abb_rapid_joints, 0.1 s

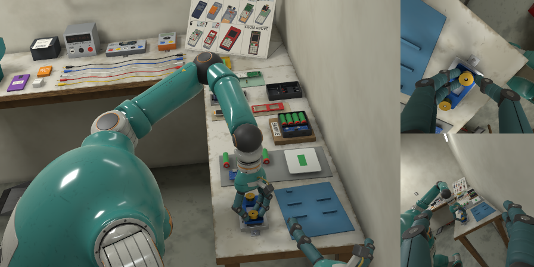R joints 36 60 43 101 -47 86 -106, 442 -342 281, 31 95 -7, 85 -31 -42, 126, tips 0 -75 146, 12 74 147, -12 74 147. L joints 130 53 -91 119 -78 75 -69, 403 42 49, -1 -1 -100, -94 -33 1, 24, tips 0 21 146, 12 -21 147, -12 -19 146. Torso joints 357. Base. Camera 100 -1040 995, 15 84 -52, 97 -24 -11
T_ROB_R: MoveAbsJ [36.0,60.2,43.3,101.0,-46.8,85.5,-106.4], vmax, fine, tool0;
T_ROB_R: g_MoveTo 126.1;
T_ROB_R: Set_thumb [0.0,-74.9,145.6];
T_ROB_R: Set_index [11.5,73.6,146.7];
T_ROB_R: Set_middle [-11.5,73.6,146.7];
T_ROB_L: MoveAbsJ [130.2,52.5,-90.8,119.1,-78.0,74.8,-68.6], vmax, fine, tool0;
T_ROB_L: g_MoveTo 23.9;
T_ROB_L: Set_thumb [0.0,21.2,145.9];
T_ROB_L: Set_index [11.5,-20.5,147.0];
T_ROB_L: Set_middle [-11.5,-19.1,146.1];
Set_torso [357.3];
Set_base [0.0,0.0,0.0];

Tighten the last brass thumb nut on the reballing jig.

T_ROB_R: MoveAbsJ [36.1,60.3,43.4,101.0,-46.7,85.5,-106.3], vmax, fine, tool0;
T_ROB_L: MoveAbsJ [131.5,52.5,-92.2,118.7,-76.9,73.7,-41.3], vmax, fine, tool0;
T_ROB_L: g_MoveTo 23.8;
T_ROB_L: Set_thumb [0.0,21.3,145.9];
T_ROB_L: Set_index [11.5,-20.3,146.8];
T_ROB_L: Set_middle [-11.5,-20.1,146.1];
Set_torso [356.5];
Set_base [-0.1,0.1,0.0];
